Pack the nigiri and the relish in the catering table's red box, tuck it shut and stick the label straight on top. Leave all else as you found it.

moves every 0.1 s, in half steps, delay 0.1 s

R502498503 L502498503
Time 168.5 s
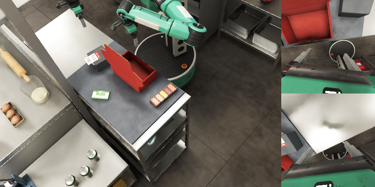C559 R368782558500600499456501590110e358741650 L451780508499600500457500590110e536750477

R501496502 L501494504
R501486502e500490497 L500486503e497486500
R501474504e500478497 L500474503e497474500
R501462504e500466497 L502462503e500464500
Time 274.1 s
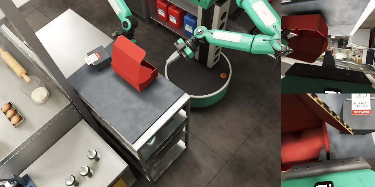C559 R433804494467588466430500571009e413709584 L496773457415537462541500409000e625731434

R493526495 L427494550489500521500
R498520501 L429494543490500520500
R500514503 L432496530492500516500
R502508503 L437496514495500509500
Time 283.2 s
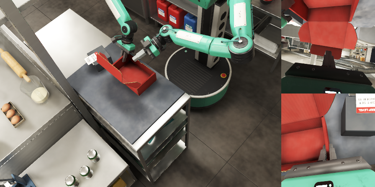C559 R431810492466588466430501571009e413713582 L455765460414535463539500408000e579728429

hold
hold
L502498503
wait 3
R501498502500500500527
hold
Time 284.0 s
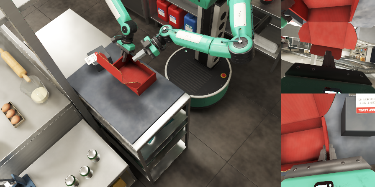C559 R431810492466588466430501571009e414713582 L455765460414535463539500408000e579728429

hold
hold
R505488506 L514500505504494502510
R511468514 L536504507514486505508
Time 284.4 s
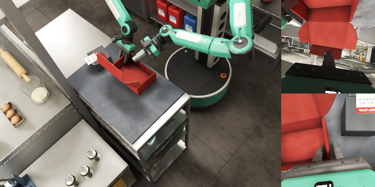C559 R431810492466588466430501571036e414713582 L455765460414535463539500408000e579728429

R520448522 L560510509525476506509
R527434527 L576518509535468508500
R529436546500500500511 L581524506540462509516
R531450575 L575528502542460508500e530530499
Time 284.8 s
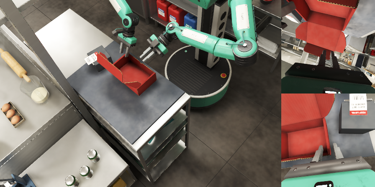C559 R435800496466588466430501571036e413707586 L466768461419538456553517417015e584733429

R536472601506498498515 L570528501542460508506e524524502
R544496615512492493500e491482560 L564528503545460508500
R548516620521488488510 L561526500545460508506
R551528620527486486500 L560526499543458510500
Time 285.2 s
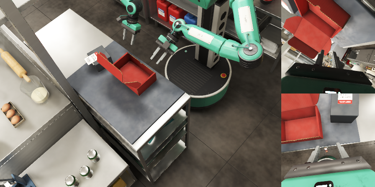C559 R444794518470590469427499568066e411701598 L483775461432551448573546449034e591739429

R550542619529486485509e487530548 L560528499542458508506
R547552618530484484500e485552550 L558528500542460508500
R542562612530484484508e484566548 L555526502542460508505
R535572600529486485500e486582544 L552528502543460510500
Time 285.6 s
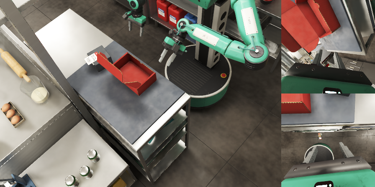C559 R452802540481597484421494561076e408706610 L493780460443563448579559484040e597744430

R525572577523490490500e491574527 L551530501543460510506
R514562547515492493500e494554515 L551532501542460508500
R507540522508496497500e498538507 L551534501542460508506
R505518509503498498500 L551536503543460510500
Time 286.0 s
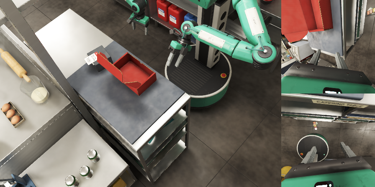C559 R457818556490600499415492552084e406720616 L505787460454577456572561532057e607747432

L549536505543462510506
R501498502 L548538506543462510500
L546540504542460508506
L548542506543460507500
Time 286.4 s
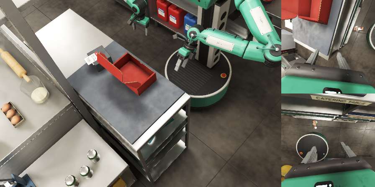C559 R458819557491600500415492552084e406723617 L515796461460586470554549568069e619748435

L548546506543460510506
L549550507543462510500
L551554506542462508506
L551558506542462508500
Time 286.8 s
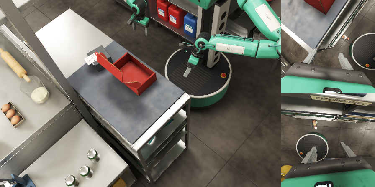C559 R458819557491600500415492552084e406723617 L525806462461591487528525593081e634747440

L546558507536466507500
L535550506528474506500
L522536506518484504500
L510516503508492501500
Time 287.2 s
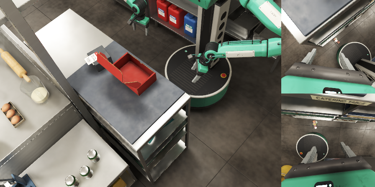C559 R458819557491600500415492552084e406723617 L533817462458591501505502600081e645743445

hold
hold
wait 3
R501504502 L501502502
R501512502e499514498 L501512502e498508497
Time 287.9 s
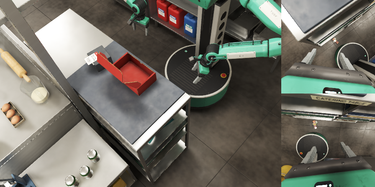C559 R458819557491600500415492552084e406723617 L534818462458591502503500600081e646743445

R500522503e500524500 L500522503e498520497
R500530503e500532500 L500530503e499532498
R500538503e500538497 L501538502e497538500
R501544502e499542496 L501544502e499542498
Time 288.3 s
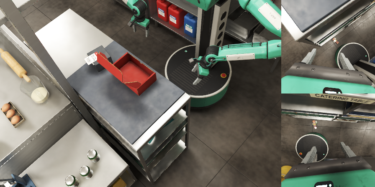C559 R458823557491600500415492552084e406727617 L534823462458591502503500600081e645746445

R501542502e500544497 L501542502e499542498
R501542502e500544497 L501540502e499542498
R501540502e500542500 L501538502e499542498
R500542503e500544500 L501542502e499546498
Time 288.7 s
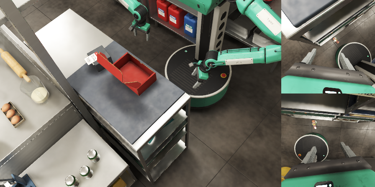C559 R458832557491600500415492552084e406736617 L534831462458591502503500600081e645755445

R500542503e500544500 L501542502e500548500
R501542502e499544498 L500542503e499546498
R501542502e500544497 L500542503e497546500
R501538502e499540498 L500536503e499540498
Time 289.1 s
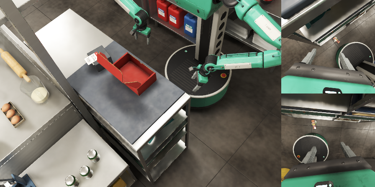C559 R458842557491600500415492552084e406746617 L534842462458591502503500600081e645765445

R500540503e499540498 L501538502e499540498
R501540502e500542500 L501538502e499542498
R501542502e500544500 L501542502e500546500
R501540502e500542500 L501540502e500544500
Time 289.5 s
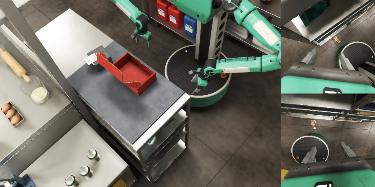C559 R458851557491600500415492552084e406755617 L534850462458591502503500600081e645773445

R500542503e499542498 L501542502e497544500
R500540503e499542498 L500540503e496542498
R501538502e500540500 L498536501e499540498
R501534502e499538498 L500534500e499538498
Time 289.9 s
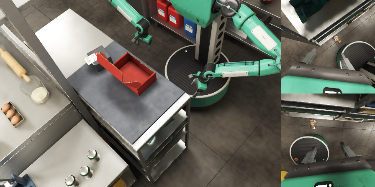C559 R458860557491600500415492552084e406763617 L534860462458591502503500600081e645782445

R501536502e499540498 L501538502e500542500
R501540502e500540497 L501538502e500542500
R498540501e500540497 L501538502e499540498
R498540501e500542500 L501540502e499542498
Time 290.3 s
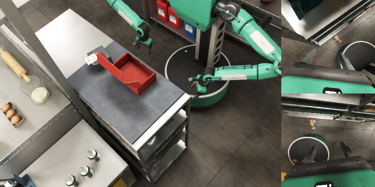C559 R458868557491600500415492552084e406772617 L534868462458591502503500600081e645790445

R501540502e500544500 L500540503e499546498
R501542502e499544498 L500542503e499546498
R501542502e499544498 L501542502e499546498
R501538502e500542500 L501538502e500544500
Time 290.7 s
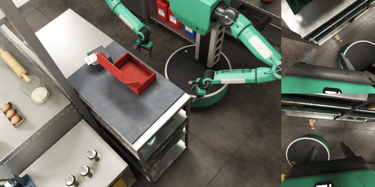C559 R458877557491600500415492552084e406781617 L534877462458591502503500600081e645800445

R501530502e500536503 L501528502e500540500
R498520501e501524502 L500518503e500530500
R498510501e500510500 L500510503
Re500504500
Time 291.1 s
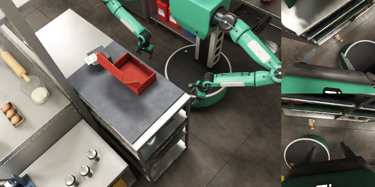C559 R458884557491600500415492552084e406788617 L534883462458591502503500600081e646807445

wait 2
R501500502
hold
R501502502 L500500500
R501508502e500508497 L500508500e499506498
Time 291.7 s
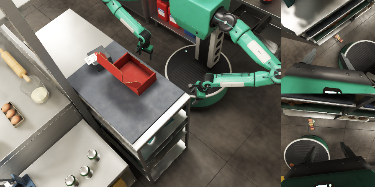C559 R458884557491600500415492552084e406789617 L534884462458591502503500600081e646808445

R501516502e500518497 L501516502e499516498
R501526502e500528500 L501526502e499528498
R498534501e500538500 L501534502e500538500
R498542501e500542497 L500542503e497542500
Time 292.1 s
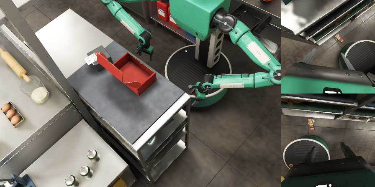C559 R458888557491600500415492552084e406792617 L534888462458591502503500600081e645811445

R501546502e499542496 L500544503e496542498
R501548502e499546496 L500546500e497544500
R501538502e500540500 L502536499e500538500
R501534502e500536500 L501534502e499536498
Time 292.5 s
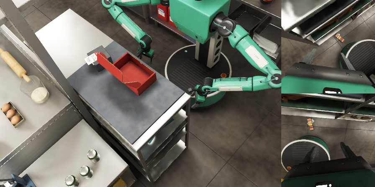C559 R458898557491600500415492552084e406801617 L534897462458591502503500600081e645820445

R501536502e500538500 L501536502e499540498
R501540502e500542500 L500540500e499544498
R498546501e499546498 L500546500e500548500
R498544501e500544497 L501544502e498546501
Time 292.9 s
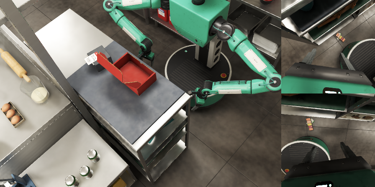C559 R458906557491600500415492552084e406809617 L534905462458591502503500600081e645828445

R501536502e499538498 L500536503e499538498
R501534502e500538500 L500532500e499536498
R501536502e500540500 L500534500e500540500
R500538500e500540497 L501538502e500540500
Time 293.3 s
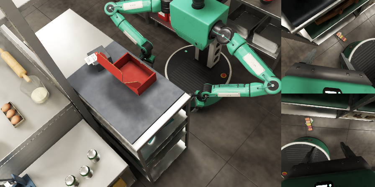C559 R458914557491600500415492552084e406818617 L534914462458591502503500600081e645837445

R501534502e499536498 L500534503e499538498
R501538502e500538500 L501538502e499540498
R500542503e500544500 L500542500e499544498
R498544501e499546498 L500544500e500546500
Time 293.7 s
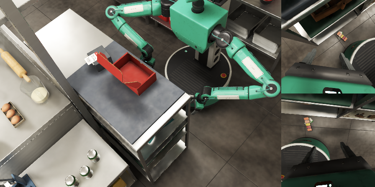C559 R458922557491600500415492552084e406826617 L534922463458591502503500600081e645845445

R500540500e500542497 L500538503e500542500
R501536502e500538497 L501534502e500538500
R501534502e500536500 L500534500e499536498
R500536500e500538500 L500536500e499538498
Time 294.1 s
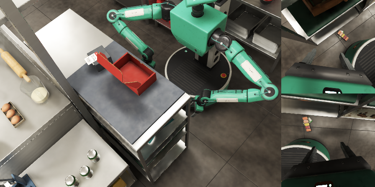C559 R458931557491600500415492552084e406835617 L534931463458591502503500600081e645854445

R500536500e500540500 L501536502e499540498
R501540502e500542500 L501538502e500544500
R501542502e500544500 L500542500e500546500
R500540500e499542498 L500542503e499544498
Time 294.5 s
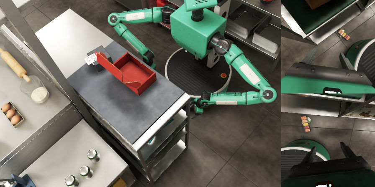C559 R458939557491600500415492552084e406843617 L534939462458591502503500600081e645862445

R498538501e500540500 L500538503e499542498
R500534503e501538502 L500530500e500540500
R501526502e501530502 L500524500e503532500
R500514500e500520500 L501514502e500520500
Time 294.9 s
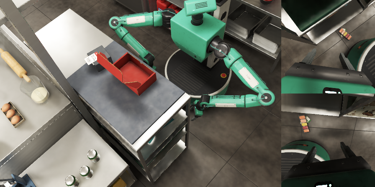C559 R458948557491600500415492552084e406852617 L534947462458591502503500600081e645871445

L501506502
hold
hold
hold
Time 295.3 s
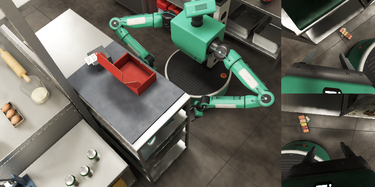C559 R458950557491600500415492552084e406854617 L534949462458591502503500600081e645873445

hold
R510518484
R523536467
R533552451
R538560442
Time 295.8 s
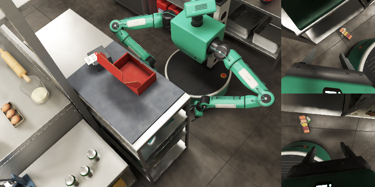C559 R459952554491600500415492552084e406857612 L534949462458591502503500600081e645873445

R542564437
R543566435
R542566434
R542566434e539556416
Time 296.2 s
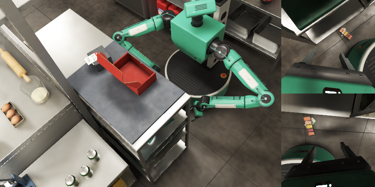C559 R467965542491600500415492552084e410869592 L534949462458591502503500600081e645873445

R542566437e542552421
R542566437
R541564435
R541566435
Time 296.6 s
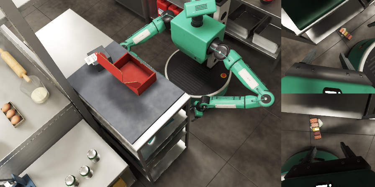C559 R477981526491600500415492552084e419880576 L534949462458591502503500600081e645873445

R539570439
R532574447
R520576457498500501500
R508578468
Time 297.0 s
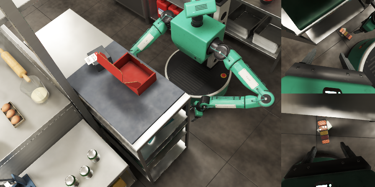C559 R485997513491600501415492552084e431892564 L534949462458591502503500600081e645873445

R498578481
R491578489
R488568494
R490552497
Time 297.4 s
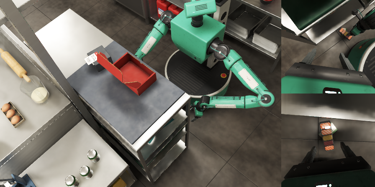C559 R485999508490600501415491552084e439903561 L534949462458591502503500600081e645873445

R493528498
hold
hold
hold
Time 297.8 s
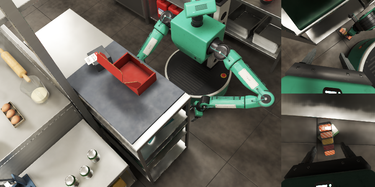C559 R484999508490600500415492552084e442907561 L534949462458591502503500600081e645873445

hold
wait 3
R497518500501502494500
R497536502499502488500
R498550504499502486500
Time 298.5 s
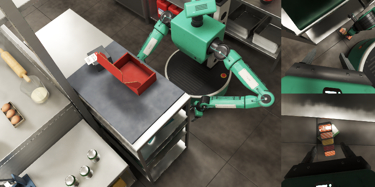C559 R484999508493600500415494552084e443908562 L534949462458591502503500600081e645873445

R498554504500500487500
R498554501499500493500
R498548501
R500538500
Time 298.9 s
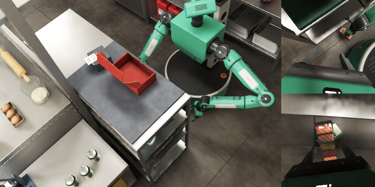C559 R483999508500600500415500553084e446915565 L534949462458591502503500600081e645873445

R503526500
R500512500
hold
hold
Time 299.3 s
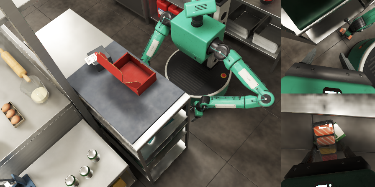C559 R483999508500600500415500553084e451919565 L534949462458591502503500600081e645873445

R500498500500500500469
hold
hold
hold
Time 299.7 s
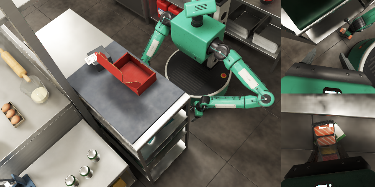C559 R483999508500600500415500553057e451919565 L534949462458591502503500600081e645873445

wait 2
R502484503500502500500
R503468508500504500500
R505454516500514500500
R505446526500526500500 L498500504
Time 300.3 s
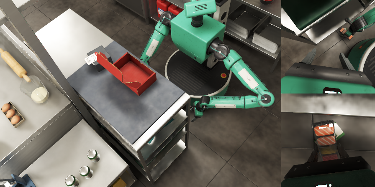C559 R484999509500600500416500554058e448917565 L534949462458591502503500600081e645873445

R499440534500534500500 L487514515
R491436537500540500500 L474530528
R481432540500544500500 L460546539
R472428542500546500500 L450556549
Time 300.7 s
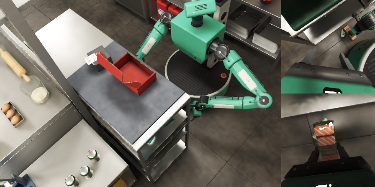C559 R484999515500600500428500569058e438911571 L532952464458591502503500600081e642877444

R463426544500548500500 L446562555
R462426542500550500500 L445562556498498501500
R465426543500550500500 L446562555
R465424543500548500500 L446562555
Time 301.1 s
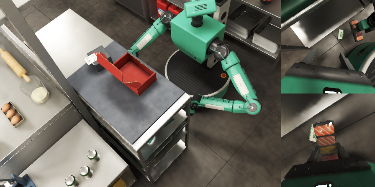C559 R477999523500600500456500590058e426904584 L522964475458591502503499600081e628894443

R465420543502548499500 L446560555
R465420543502548499500 L446562558e430568521
R468416540500546500500 L446562555
R470416539500544500500 L446562555
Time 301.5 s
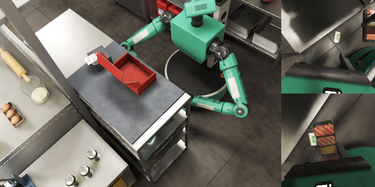C559 R469993533500600500495500600058e417896598 L509979488458591501502500600081e614910447

R471414538501542502500 L451566551
R472412539501540502500 L453568544498500501500
R474410538500540500500e480450556 L460568536
R476412537500540500500e483452556 L465564530
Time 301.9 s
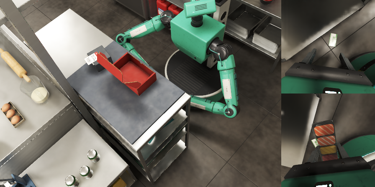C559 R463975542500600500526500596058e412888612 L498993498458591501502500600081e602922455

R474412535502538499500e489456557 L473566524
R474412535503538500500e490456556 L476568518
R474412535501538502500 L478568517
R476414534500538500500 L478568514
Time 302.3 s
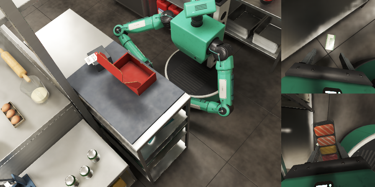C559 R457956550500600500553500585058e409878625 L491999504458591501502500600081e594930462

R481428528500532500500 L481558512e470520526
R486448521500522500500 L486546508
R494472512501510502500 L494524505
R498490504 L498508504
